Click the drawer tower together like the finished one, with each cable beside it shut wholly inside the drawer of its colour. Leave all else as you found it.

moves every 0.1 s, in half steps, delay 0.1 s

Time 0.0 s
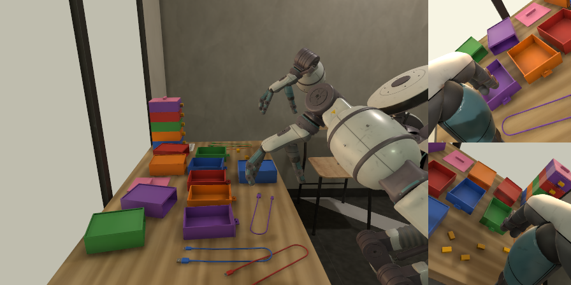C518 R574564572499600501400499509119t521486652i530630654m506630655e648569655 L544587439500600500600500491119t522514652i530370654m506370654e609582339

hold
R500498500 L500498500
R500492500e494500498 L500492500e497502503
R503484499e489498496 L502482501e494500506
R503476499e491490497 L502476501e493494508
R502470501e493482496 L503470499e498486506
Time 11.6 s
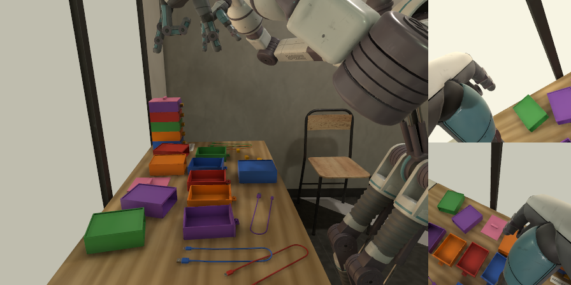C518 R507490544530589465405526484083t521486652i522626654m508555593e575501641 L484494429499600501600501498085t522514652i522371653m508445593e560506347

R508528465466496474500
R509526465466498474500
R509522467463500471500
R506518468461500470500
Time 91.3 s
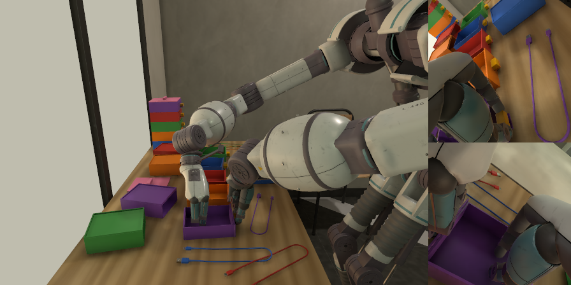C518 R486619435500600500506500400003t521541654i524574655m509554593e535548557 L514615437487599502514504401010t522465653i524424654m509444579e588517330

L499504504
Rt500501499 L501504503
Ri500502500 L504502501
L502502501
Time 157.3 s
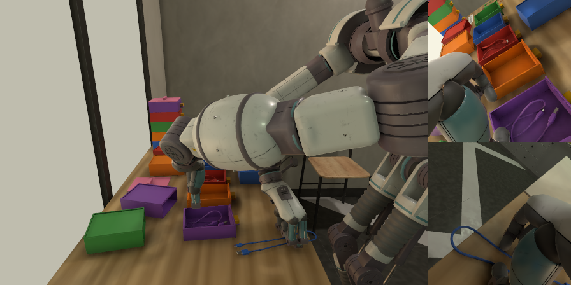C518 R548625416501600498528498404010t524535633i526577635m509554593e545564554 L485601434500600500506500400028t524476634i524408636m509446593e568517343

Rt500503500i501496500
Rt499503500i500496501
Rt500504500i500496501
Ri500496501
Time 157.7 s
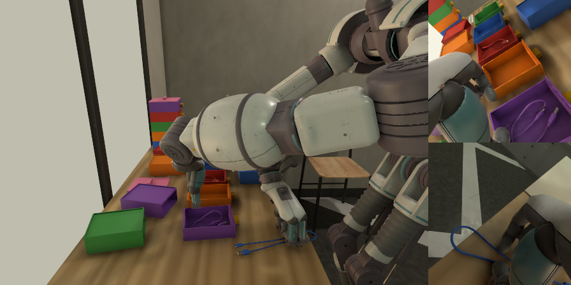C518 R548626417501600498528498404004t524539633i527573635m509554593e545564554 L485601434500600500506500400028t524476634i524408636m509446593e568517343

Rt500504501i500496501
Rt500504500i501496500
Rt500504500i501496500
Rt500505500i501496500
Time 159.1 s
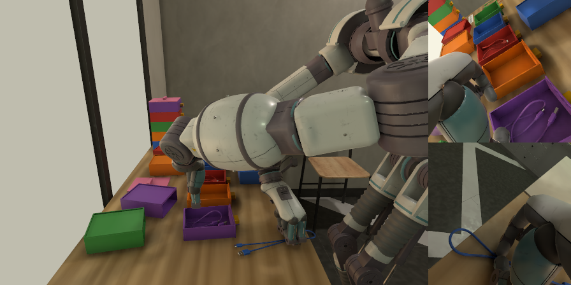C518 R548625417501600498528498404000t524546633i528565635m509554587e545564554 L485601434500600500506500400028t524476634i524408636m509446593e568517343

R500480500
R500478500m500501497
R500478500
R500476500m500501498
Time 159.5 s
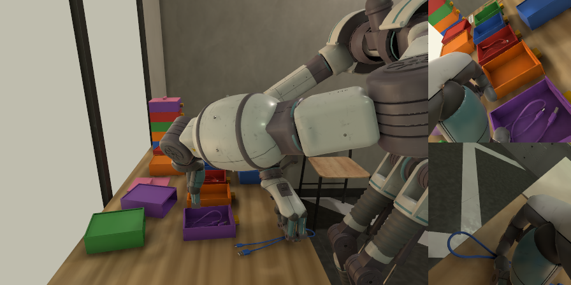C518 R548622417500600498528498404000t524546633i528565635m509554583e543562554 L485601434500600500506500400028t524476634i524408636m509446593e568517343

R498470499m500501499
R498468499
R500478500
hold
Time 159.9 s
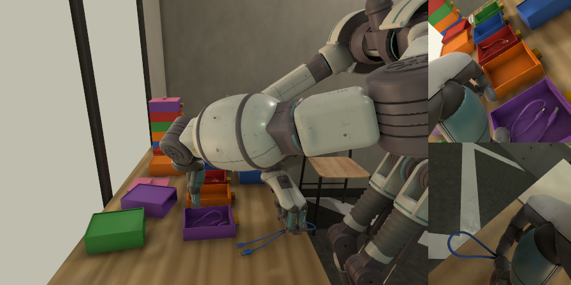C518 R548616417500600498528498404000t524546633i528565635m509555581e542560554 L485601434500600500506500400028t524476634i524408636m509446593e568517343

hold
hold
R500474500
R500446500
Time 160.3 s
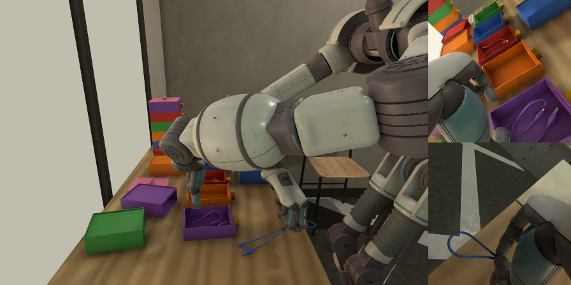C518 R548615417500600498528498404000t524546633i528565635m509555581e542559554 L485601434500600500506500400028t524476634i524408636m509446593e568517343

R498420499e475458498
R500412500502498501500
R500406500
R499408502502500501500
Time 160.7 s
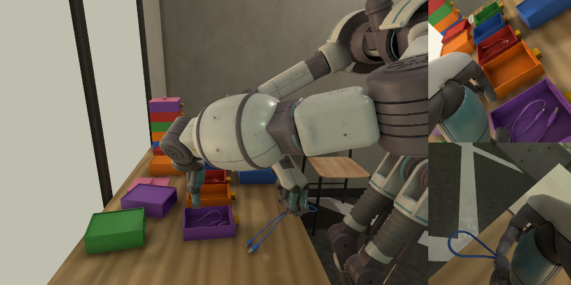C518 R548601417500600498528498404000t524546633i528565635m509555581e537552554 L485601434500600500506500400028t524476634i524408636m509446593e568517343

R496410511502502501500
R491416527503502499500
R480438559503504499500
R472462585503506499500e502470583
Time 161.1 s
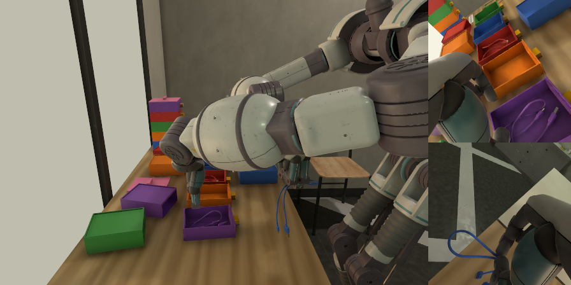C518 R547582419500600499527500404000t524546633i528565635m509555581e533543555 L485601434500600500506500400028t524476634i524408636m509446593e568517343

R468480603501508498500e513478601
R467488605500508500500
R469496608500508500500
R467496605503508499500
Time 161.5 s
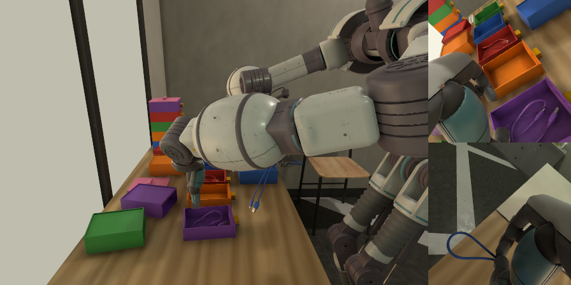C518 R541576439499600500522500402000t524546633i528565635m509555581e535539575 L485601434500600500506500400028t524476634i524408636m509446593e568517343

R467494605503508499500
R467494605501506498500e542480596
R467494605501506498500e544478595
R467494605502508501500e548478590
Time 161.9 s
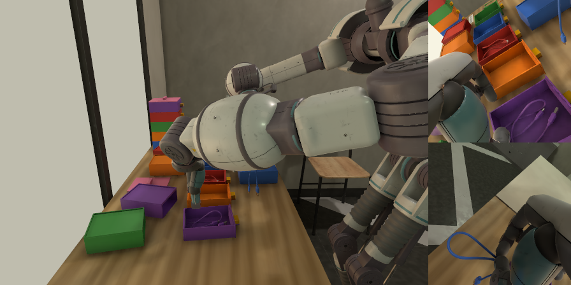C518 R534574461500600500517500401000t524546633i528565635m509555581e544536597 L485601434500600500506500400028t524476634i524408636m509446593e568517343

R467496605502508501500e551482587
R467494605501508498500e555478583
R469496606501508498500
R467492605502508501500
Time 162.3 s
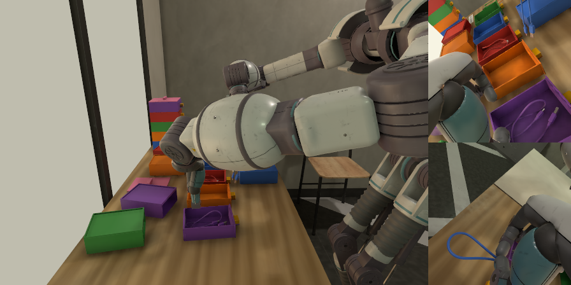C518 R527573483500600500511500401000t524546633i528565635m509555581e555532615 L485601434500600500506500400028t524476634i524408636m509446593e568517343

R468494603502508501500
R468494603501508498500
R467494605501508498500e559472557
R467494605502508501500e558470553
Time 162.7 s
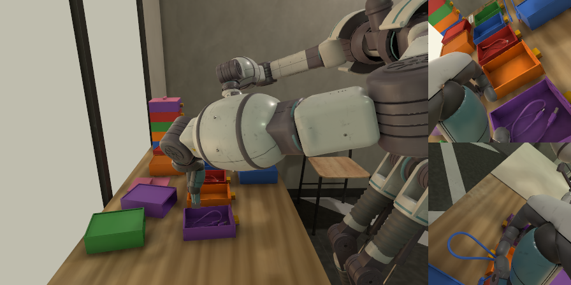C518 R520572505500600499505500400000t524546633i528565635m509555581e568528630 L485601434500600500506500400028t524476634i524408636m509446593e568517343

R467494605502508501500e556472548
R470496604501508498500e553478543
R469494601501510498500e551478538
R470492589500512500500
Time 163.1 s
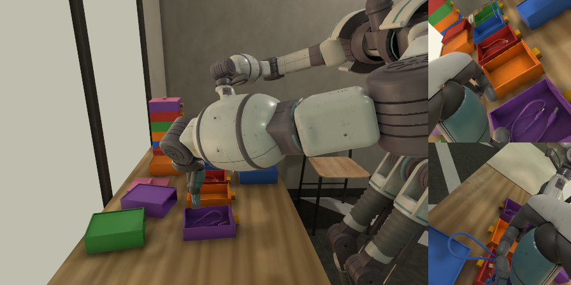C518 R514571528500600500499500400000t524546633i528565635m509555581e580522641 L485601434500600500506500400028t524476634i524408636m509446593e568517343

R480496561502514501500
R491500528502514501500
R496498507502510501500
hold
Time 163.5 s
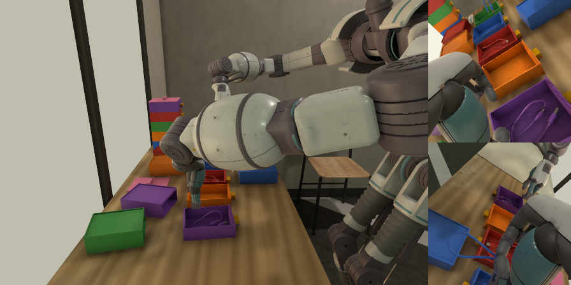C518 R509570541500600500490500401000t524546633i528565635m509555581e588519646 L485601435500600500506500400028t524476634i524408636m509446593e568517343

hold
hold
hold
hold
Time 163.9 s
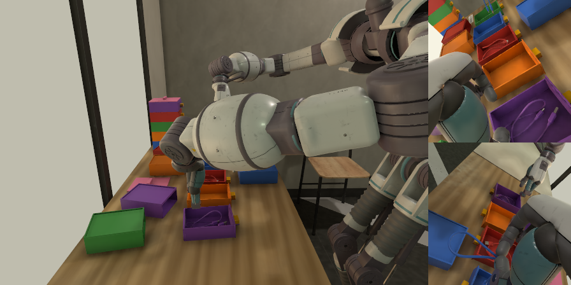C518 R509569541500600500488500401000t524546633i528565635m509555581e588519646 L485601434500600500506500400028t524476634i524408636m509446593e568517343

hold
hold
hold
hold
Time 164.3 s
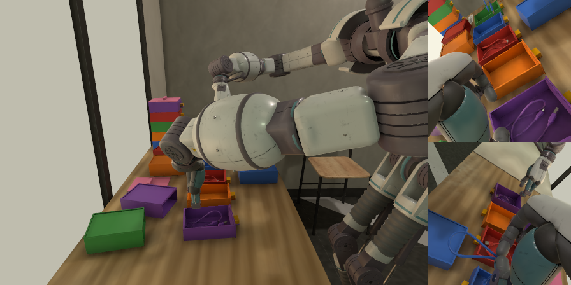C518 R509569541500600500488500401000t524546633i528565635m509555581e588519646 L485601434500600500506500400028t524476634i524408636m509446593e568517343

hold
R499526504
R496550505
R494566504
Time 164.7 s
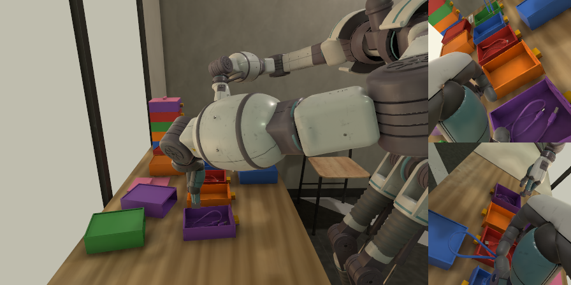C518 R509571541499600500488500401000t524546633i528565635m509555581e588520646 L485601434500600500506500400028t524476634i524408636m509446593e568517343

R489566503
R482564503e492520491
R473558504e487518487
R463548504e480520483
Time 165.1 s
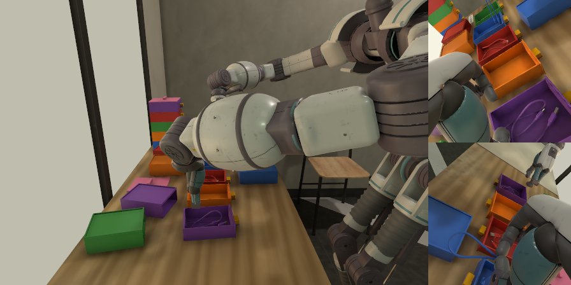C518 R507585542500600500488500401000t524546633i528565635m509555581e587525645 L485601434500600500506500400028t524476634i524408636m509446593e568517343

R454544504e475522479
R446540505e470522475
R441536506e469520473
R441536508e469520473
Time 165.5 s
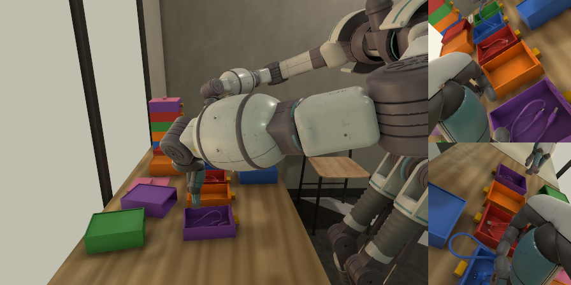C518 R497594543500600500488500401000t524546633i528565635m509555581e582529640 L485601434500600500506500400028t524476634i524408636m509446593e568517343

R445540507e469520473
R452542505
R458542505
R466548506
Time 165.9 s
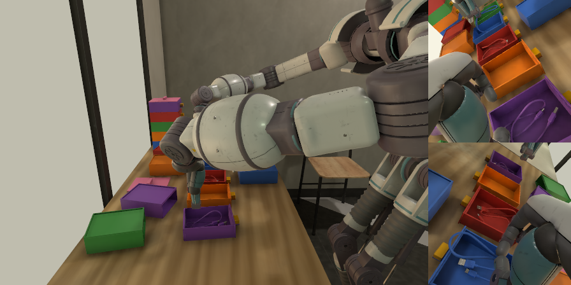C518 R486602544500600500488500401000t524546633i528565635m509555581e576534634 L485601434500600500506500400028t524476634i524408636m509446593e568517343

R472548503
R480544504
R487538502
R491534501
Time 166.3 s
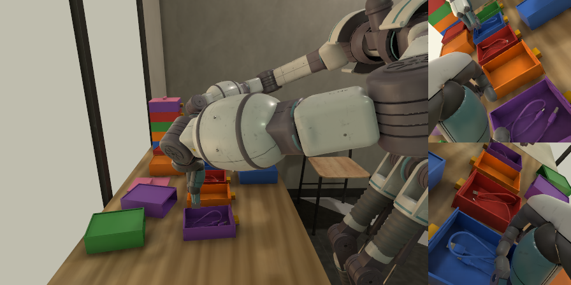C518 R480612545500600500488500401000t524546633i528565635m509555581e572539629 L485601434500600500506500400028t524476634i524408636m509446593e568517343

R496534499
R500534500e498510493
R500532500e499506496
R500518500
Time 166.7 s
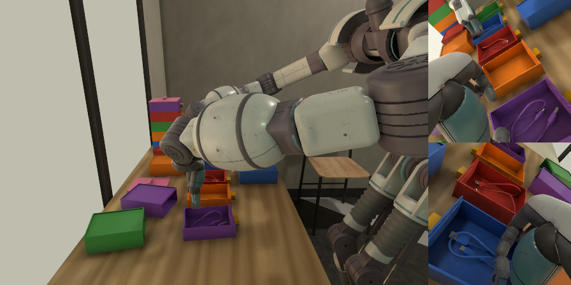C518 R478620545500600500488500401000t524546633i528565635m509555581e571542627 L485601434500600500506500400028t524476634i524408636m509446593e568517343

R500506500
R500492500
R500482500
R500476500
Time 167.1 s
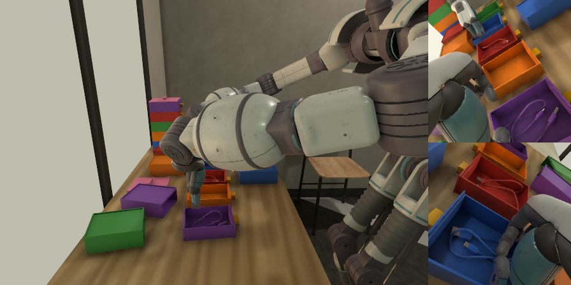C518 R478621545500600500488500401000t524546633i528565635m509555581e571542627 L485601434500600500506500400028t524476634i524408636m509446593e568517343

R500476500
R500486500
R500494500498500499500
Rt500500499i499502499m500500503
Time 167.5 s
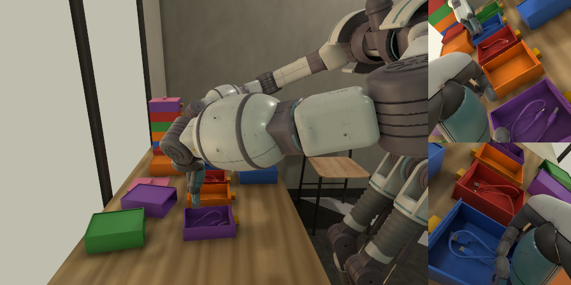C518 R478617545499600500488500401000t524546633i528565635m509555581e571540628 L485601434500600500506500400028t524476634i524408636m509446593e568517343

Rt500492500i498512500m500500507
Rt500487500i497519500m500500507
Rt500487501m500501505
Ri499509500m500499506
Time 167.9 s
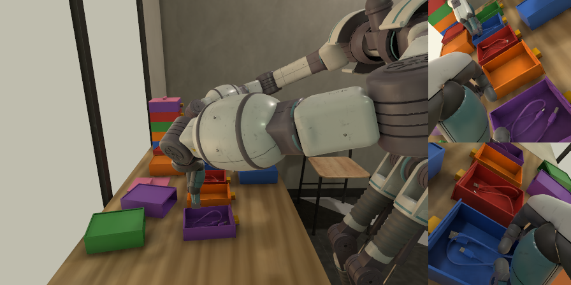C518 R478617545500600500488500401006t524539633i527576635m509555587e572541628 L485601434500600500506500400028t524476634i524408636m509446593e568517343

Rt500497500
Rt500498500
Ri500502501
hold
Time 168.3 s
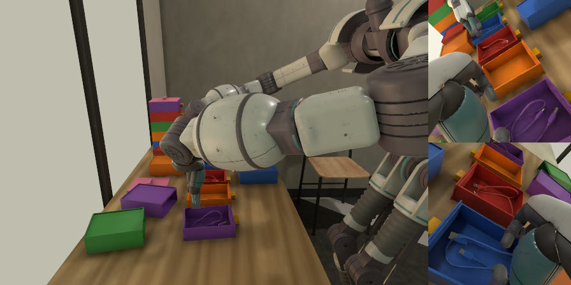C518 R478617545500600500488500401016t524532633i526584635m509554593e572541628 L485601434500600500506500400028t524476634i524408636m509446593e568517343

hold
hold
hold
Rt500498500i499502500
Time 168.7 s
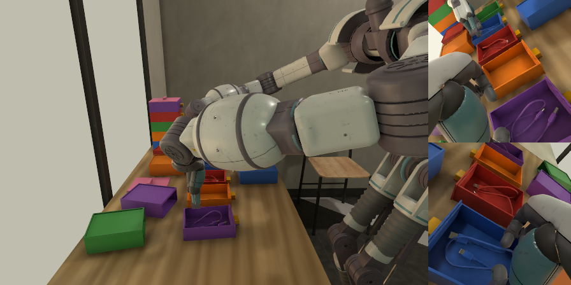C518 R478616545500600500488500401017t524532633i526584635m509554593e572541628 L485601434500600500506500400028t524476634i524408636m509446593e568517343

hold
hold
hold
R500504500
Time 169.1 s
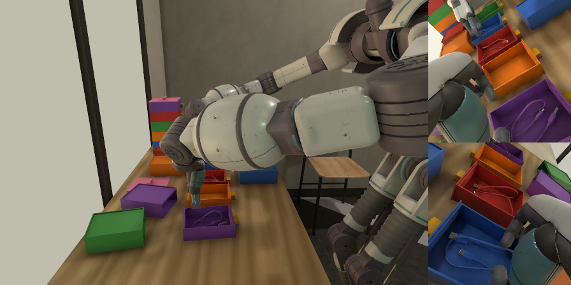C518 R478616545500600500488500401018t524531633i525585635m509554593e572541628 L485601434500600500506500400028t524476634i524408636m509446593e568517343

hold
hold
R500490500t500495501i499506501
R500472500t500494501i499507501
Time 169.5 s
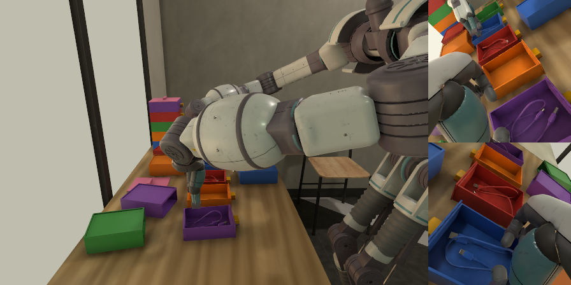C518 R478616545500600500488500401018t524531633i525585635m509554593e572541628 L485601434500600500506500400028t524476634i524408636m509446593e568517343

R497452501t500496500i499504500
R500442500t500500499i500500499
R500442500i500498499e496470511
R500450500t500501500
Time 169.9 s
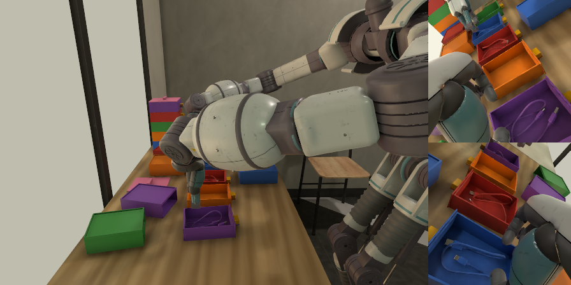C518 R478608545499600500488500401026t524526633i525591635m509554593e572537629 L485601434500600500506500400028t524476634i524408636m509446593e568517343

R498470499i500499500
R500490500
hold
hold
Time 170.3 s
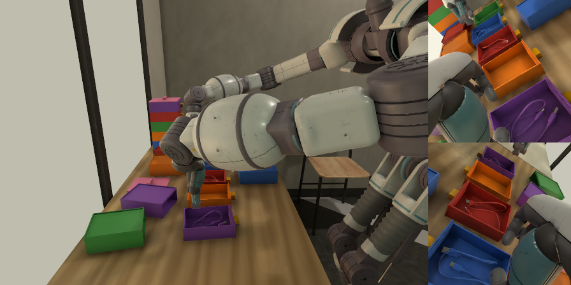C518 R478601545500600500488500401024t524527633i525589635m509554593e571534631 L485601434500600500506500400028t524476634i524408636m509446593e568517343

hold
B500497500
B500493500
B500487500
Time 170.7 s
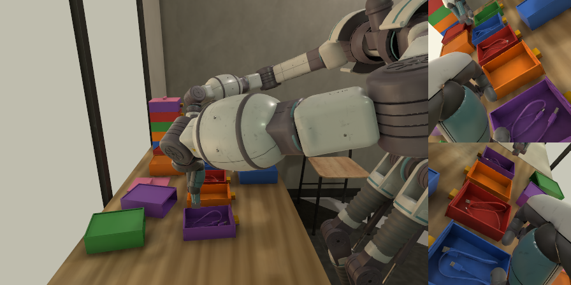C518 R478601546500600500488500401024t524527633i525589635m509554593e571534631 L485601435500600500506500400028t524476634i524408636m509446593e568517343

B500482500
B500477500
B500473500
B500470500
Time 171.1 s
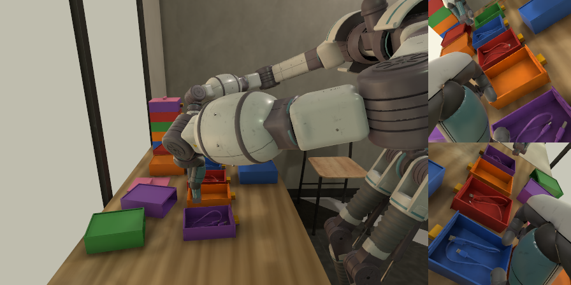C518 R479601554500600500488500401024t524527633i525589635m509554593e572534638 L485601443500600500506500400028t524476634i524408636m509446593e568517350

B500467500
B500465499
B499463499
B499462500
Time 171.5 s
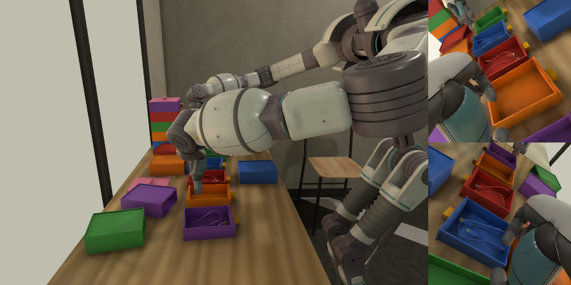C518 R479601568500600500488500401024t524527633i525589635m509554593e572534652 L485601457500600500506500400028t524476634i524408636m509446593e568517363

B500462500
B500462500
B500464500
B500466500
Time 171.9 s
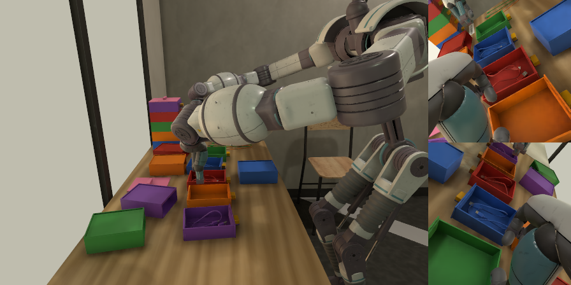C518 R480601585500600500488500401024t524527633i525589635m509554593e573534668 L486601473500600500506500400028t524476634i524408636m509446593e569517380

B500469499
B500473499
B500477500
B500482500
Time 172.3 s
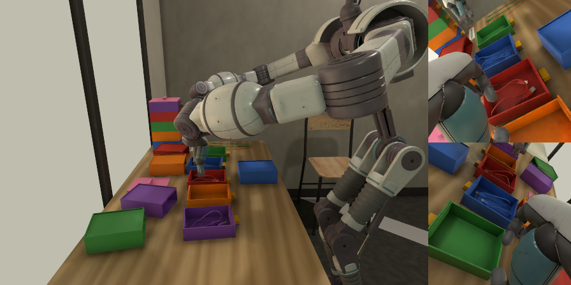C518 R480601598500600499488499401024t524527633i525589635m509554593e573534681 L486601486500600500505500400028t524476634i524408636m509446593e569517393

B500487500
B500492500
hold
hold
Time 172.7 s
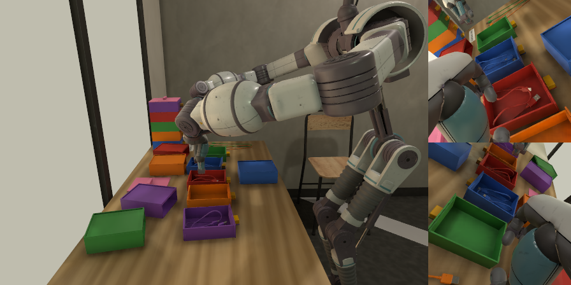C518 R480601602500600499488499401024t524527633i525589635m509554593e574534687 L486601491500600500506500400028t524476634i524408636m509446593e569517399

R499496497 L501500504
R492480499 L508502534500502500500
R482462503 L517502571500504500500
R473442504 L523502596500506500500e465504530
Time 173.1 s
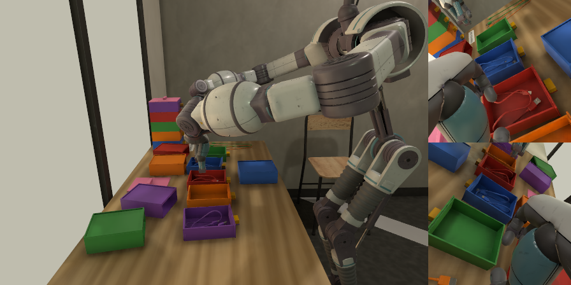C518 R479598602500600500488500401024t524527633i525589635m509554593e573534687 L487601495500600500505500400028t524476634i524408636m509446593e568517400

R470432503 L524502605500506500500e458502537
R468426500 L524502605e457506541
R470430501 L526502606500504500500e458510545
R475440500 L526502606502506501500e454508550
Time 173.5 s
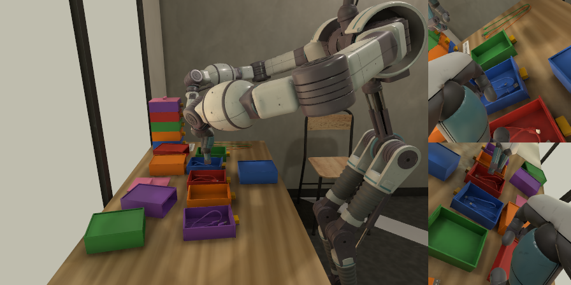C518 R473584602500600499488499401024t524527633i525589635m509554593e569529686 L492602517501600499501499400028t524476634i524408636m509446593e560518407

R480454502 L525500607502506501500
R489478501 L525504607500506500500
L524500607500506500500e455510561
L525500607502506501500e453506565
